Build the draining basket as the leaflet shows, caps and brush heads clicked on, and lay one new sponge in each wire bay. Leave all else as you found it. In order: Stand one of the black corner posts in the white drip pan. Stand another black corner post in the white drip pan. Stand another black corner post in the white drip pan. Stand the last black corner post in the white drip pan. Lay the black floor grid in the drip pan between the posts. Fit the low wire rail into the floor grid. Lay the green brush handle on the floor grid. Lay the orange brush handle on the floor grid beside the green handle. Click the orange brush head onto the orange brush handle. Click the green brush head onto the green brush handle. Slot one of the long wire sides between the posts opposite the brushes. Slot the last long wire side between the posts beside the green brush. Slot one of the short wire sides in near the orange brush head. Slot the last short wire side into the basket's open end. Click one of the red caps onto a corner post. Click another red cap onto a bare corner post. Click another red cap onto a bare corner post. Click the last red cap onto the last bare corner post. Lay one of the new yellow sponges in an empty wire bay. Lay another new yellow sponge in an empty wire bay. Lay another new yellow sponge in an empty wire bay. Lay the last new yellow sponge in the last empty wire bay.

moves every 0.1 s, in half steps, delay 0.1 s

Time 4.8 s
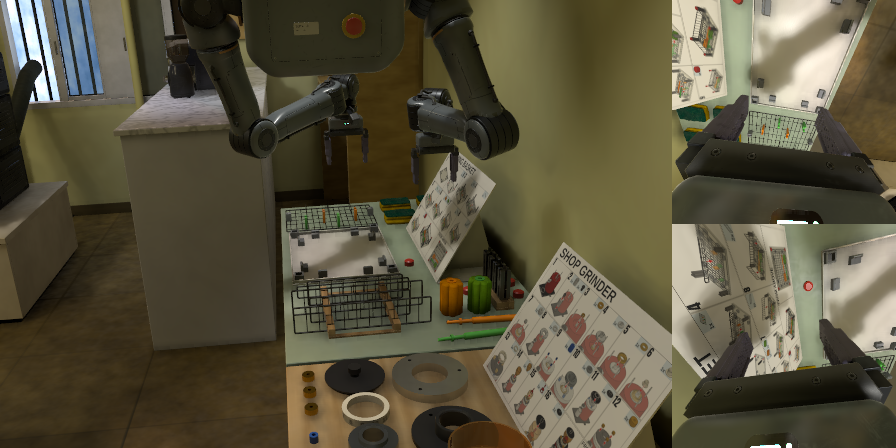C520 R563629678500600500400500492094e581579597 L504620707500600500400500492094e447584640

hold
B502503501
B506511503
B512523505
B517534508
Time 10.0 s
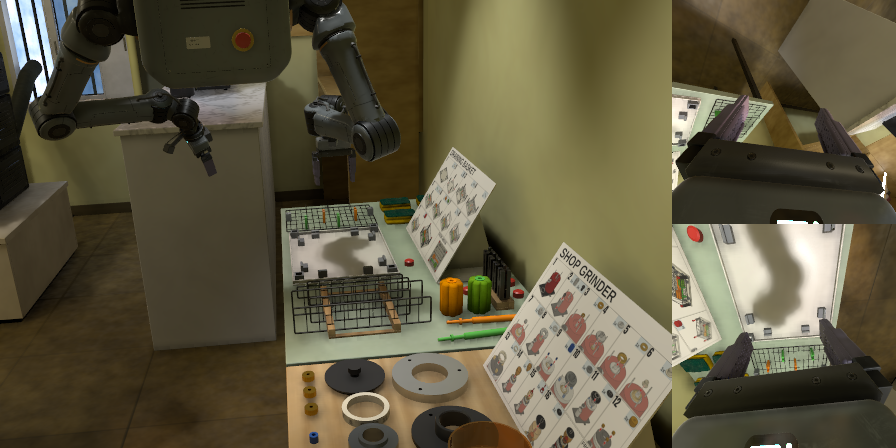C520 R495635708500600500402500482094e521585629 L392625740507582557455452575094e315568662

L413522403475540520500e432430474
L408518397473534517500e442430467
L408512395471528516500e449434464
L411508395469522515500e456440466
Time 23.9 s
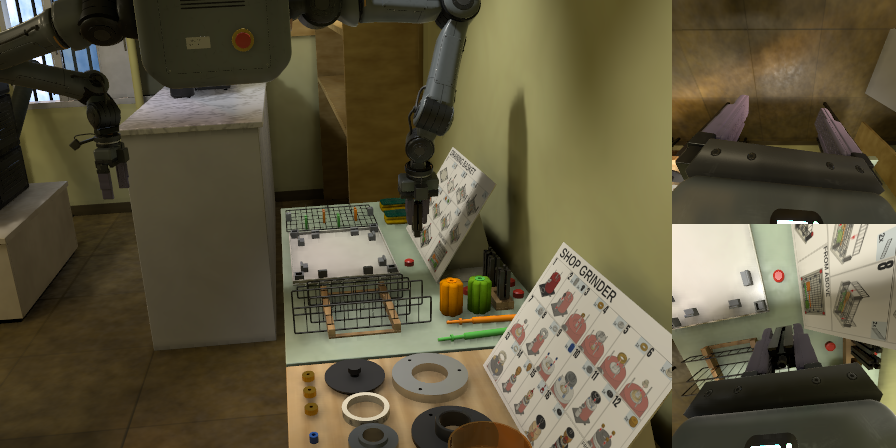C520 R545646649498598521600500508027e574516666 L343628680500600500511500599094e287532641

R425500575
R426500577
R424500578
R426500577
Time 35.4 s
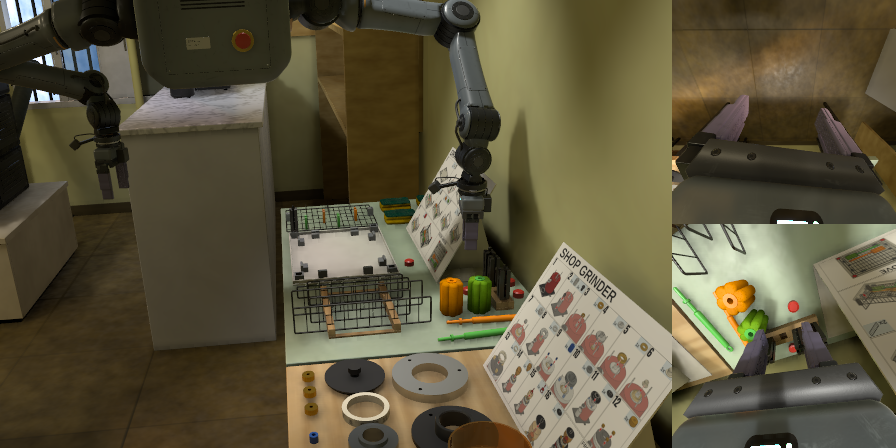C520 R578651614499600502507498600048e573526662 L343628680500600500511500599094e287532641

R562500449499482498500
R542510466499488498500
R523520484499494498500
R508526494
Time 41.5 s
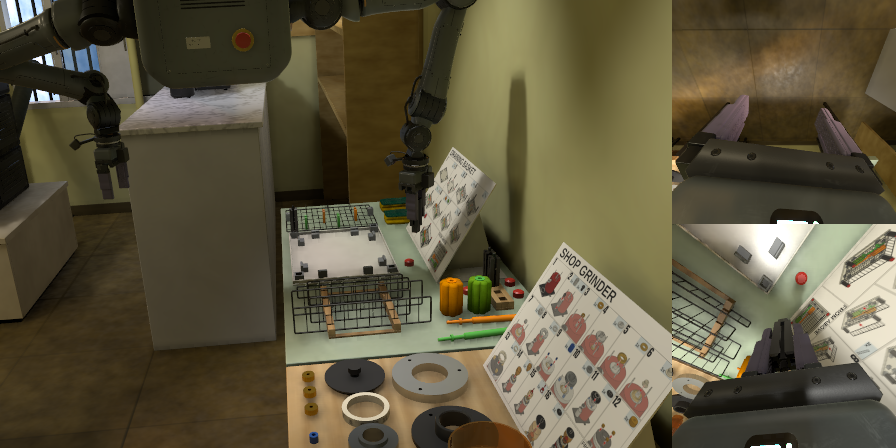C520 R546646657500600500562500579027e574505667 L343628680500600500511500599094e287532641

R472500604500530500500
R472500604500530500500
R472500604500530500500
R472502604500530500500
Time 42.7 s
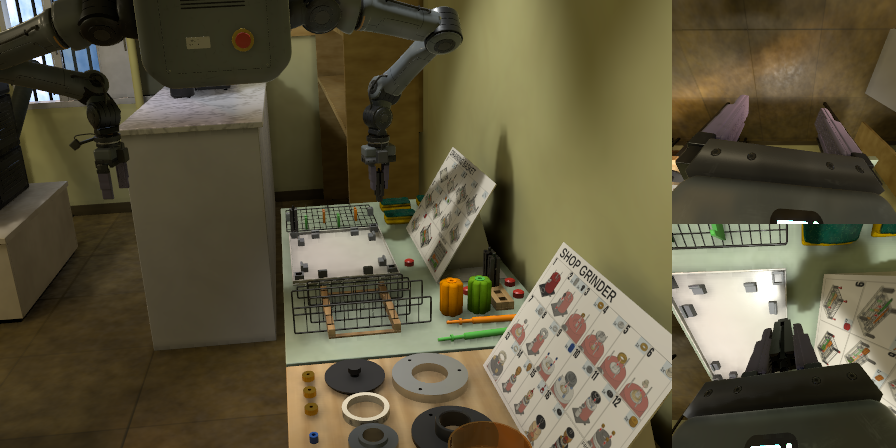C520 R527646727500600499598500520027e568530682 L343628680500600500511500599094e287532641

R481556565502518499500
R490566532500510500500
R499562508
R503548497
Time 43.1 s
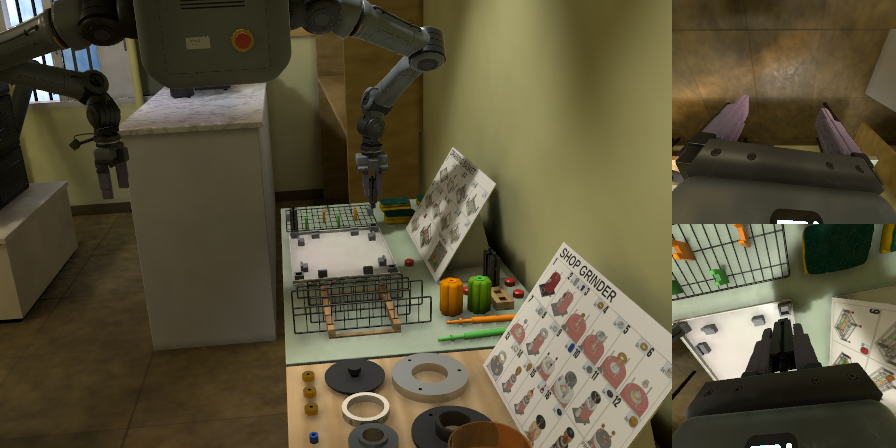C520 R524658739500600499600500508027e559542692 L343628680500600500511500599094e287532641

R500534497
R500526500
R500522500
R502512499
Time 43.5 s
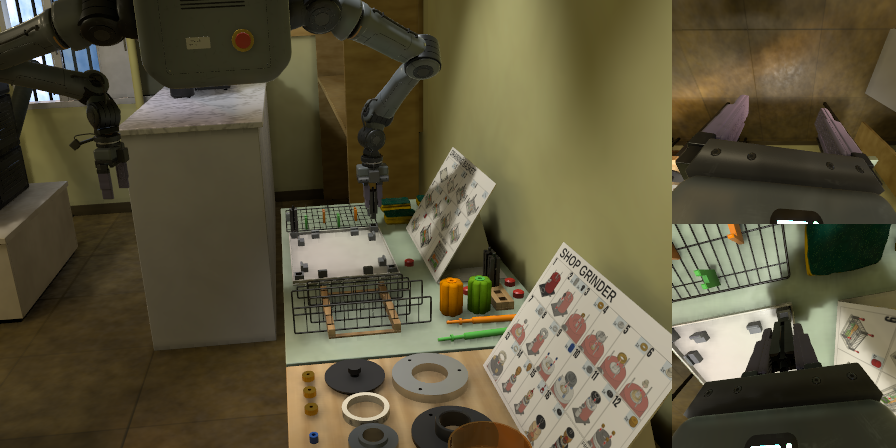C520 R524665739500600500600500508027e556547692 L343628680500600500511500599094e287532641

R500504500
hold
hold
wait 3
R500510500502500499500
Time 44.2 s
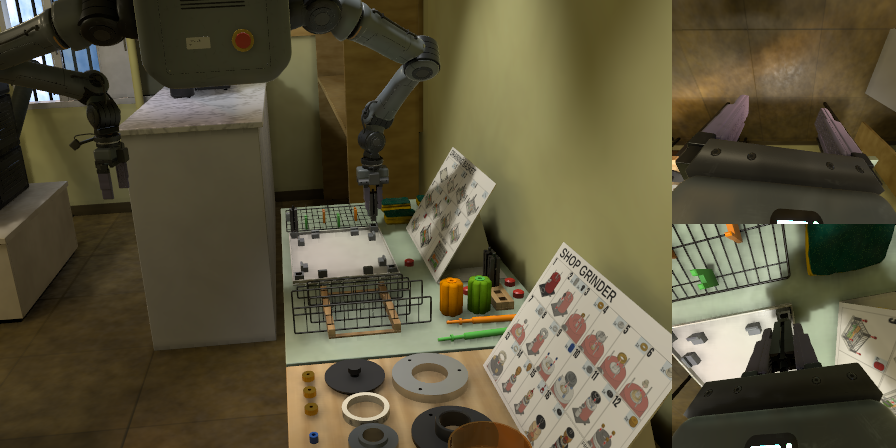C520 R524666739500600500600500508027e556548693 L343628680500600500511500599094e287532641

R500518500
R500518500
R501514502
R498512501
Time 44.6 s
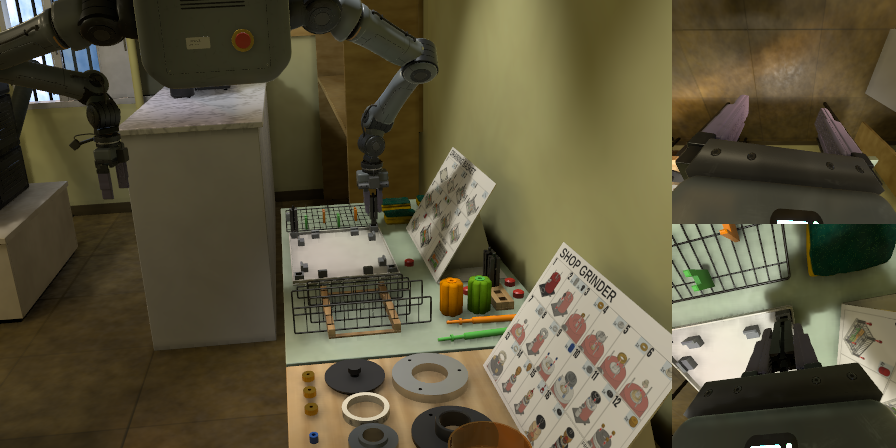C520 R524670739501600500600499508027e554549693 L343628680500600500511500599094e287532641

R497510500
R500506500
hold
hold
R502508499
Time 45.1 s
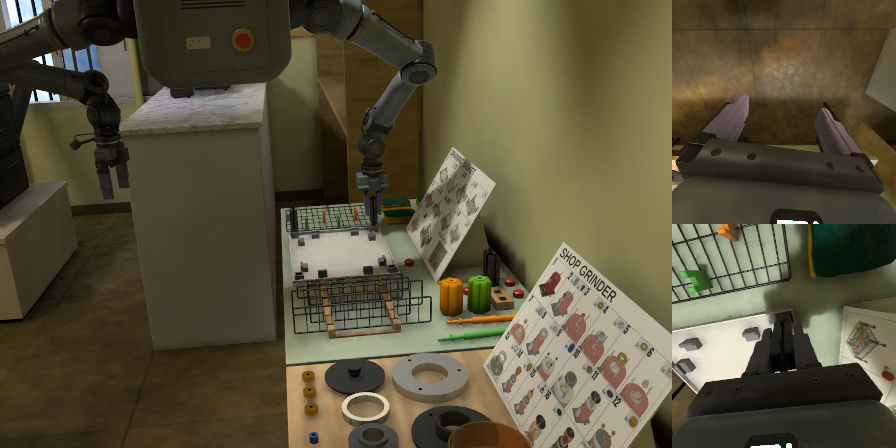C520 R524671739500600500600499508027e553551693 L343628680500600500511500599094e287532641

R502514499
R499516498
R499516498
R499518498
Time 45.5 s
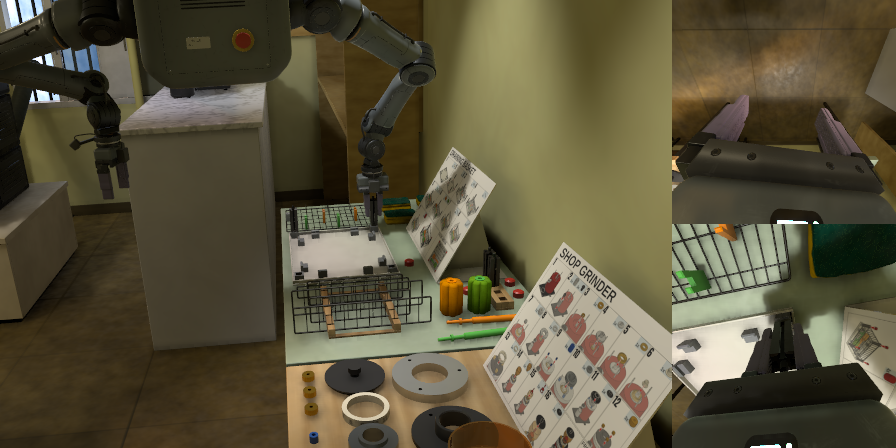C520 R524673739500600500600500508027e553551693 L344628680500600500511500599094e287532641

R500520497
R499522496
R499520496
R499516496
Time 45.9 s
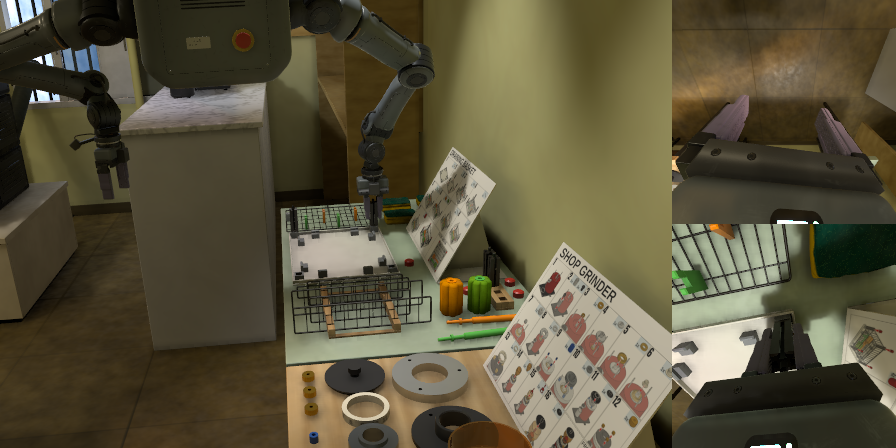C520 R524675739500600500600500508027e552553694 L344628680500600500511500599094e287532641

hold
hold
R500506497
R502502499500500500513
R502500499
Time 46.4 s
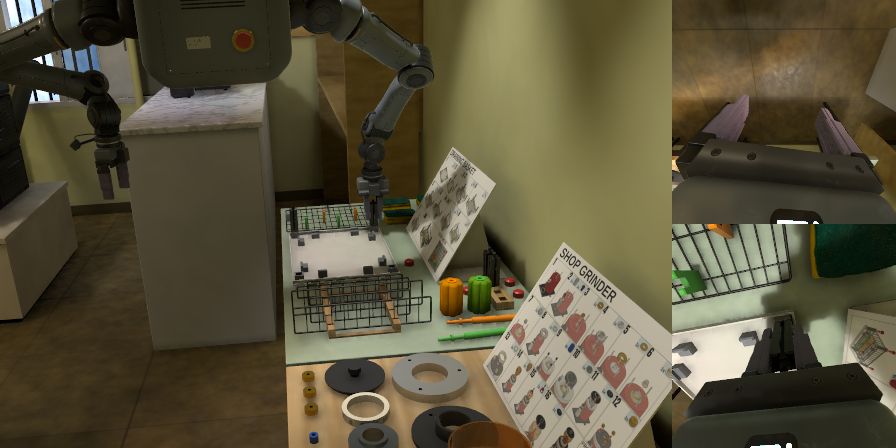C520 R524675739500600500600500508027e552553694 L344628680500600500511500599094e287532641

hold
R500500500
R500496500
R500482500
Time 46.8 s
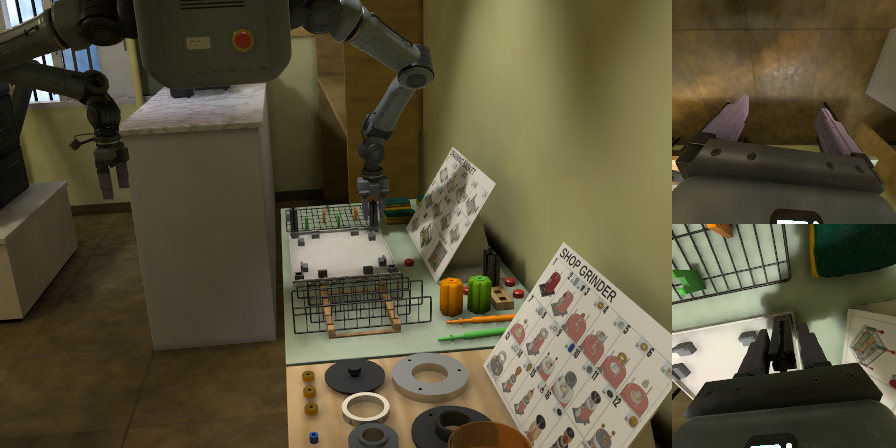C520 R524675739500600500600500508040e552553694 L343628680500600500511500599094e287532641

R501466502
R501454502
R500450500500500500508
R498450501
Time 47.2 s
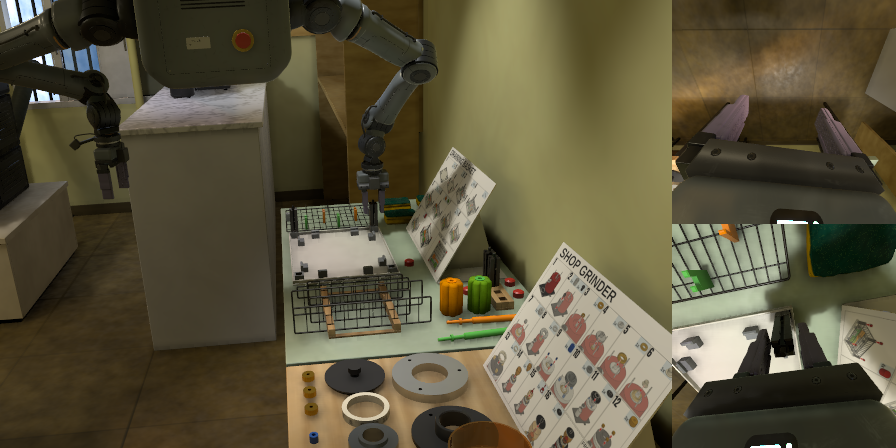C520 R524669739500600500600500508040e555549693 L343628680500600500511500599094e287532641

R500448500
R504438492500508500500
R505434481500518500500
R511458463500538500500
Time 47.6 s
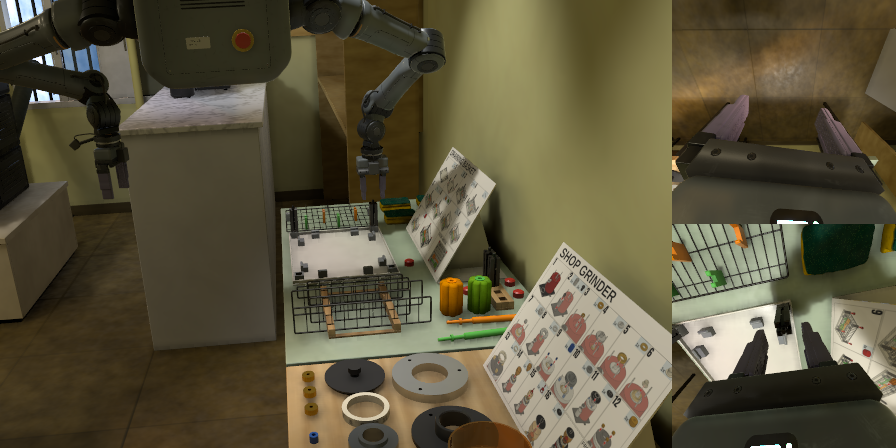C520 R524656738500600501600499506048e560541691 L343628680500600500511500599094e287532641

R515488443498556501500
R516500435498562501500
R518500436500564500500
R519500438500566500500
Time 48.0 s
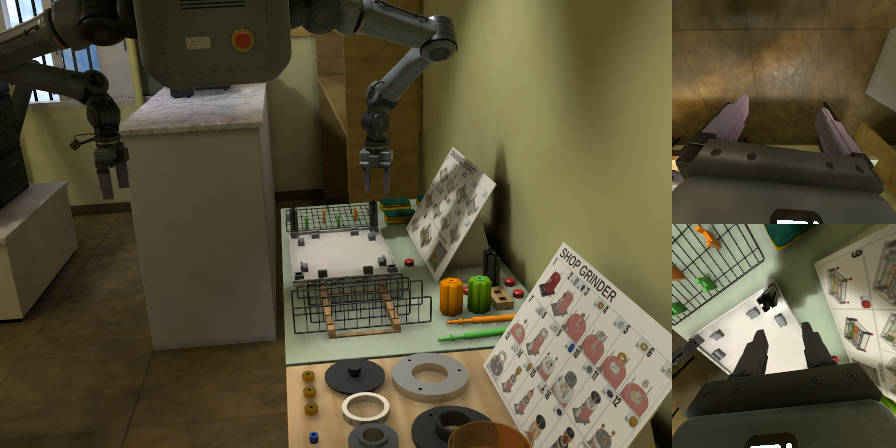C520 R527650727500600500595500469048e566534684 L343628680500600500511500599094e287532641

R519502435500566500500
R519502435500564500500
R518500436500564500500
R519500438500564500500
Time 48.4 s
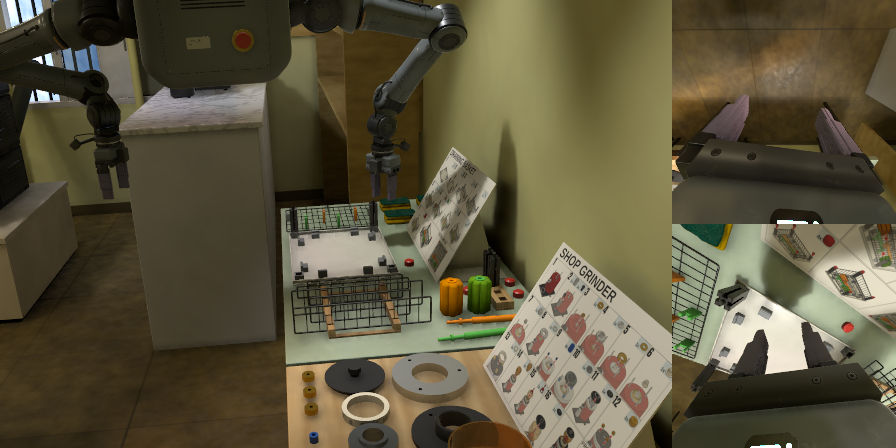C520 R531651713501600500568500427048e570527678 L343628680500600500511500599094e287532641

R519500438500564500500
R518500436500564503500
R518500436501564502500
R519500435500564500500
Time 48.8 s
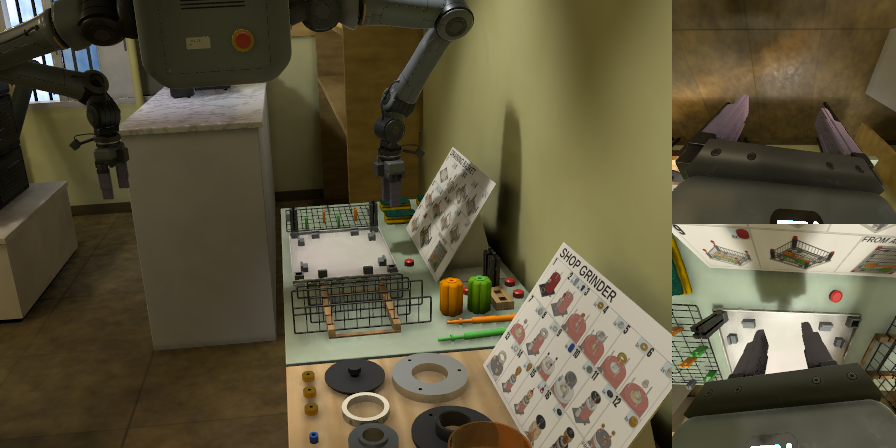C520 R535650699500600500525500403048e572519673 L343628680500600500511500599094e287532641

R518500436500564500500
R519500438500564500500
R518500436498564501500
R518500436500566500500
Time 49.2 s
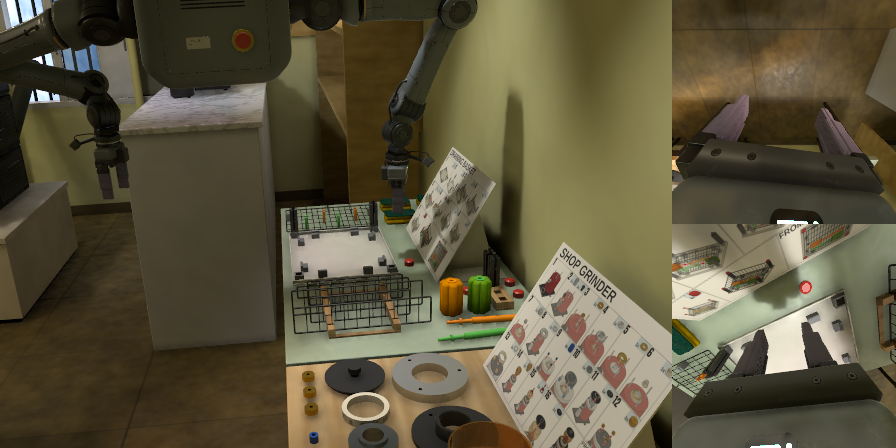C520 R539650685501600500475500403048e573513671 L343628680500600500511500599094e287532641

R517500442500560500500
R511500463500536500500
hold
hold
